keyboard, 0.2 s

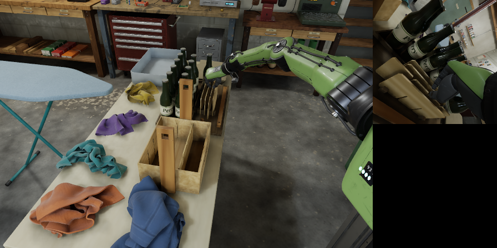R 134 636 1133, 2 91 42, -97 -7 21, 0, tips 15 36 124, 16 57 126, 7 44 74, -10 40 66. Base. Camera 773, 0 61 79, 100 -1 0

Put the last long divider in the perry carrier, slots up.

> f17
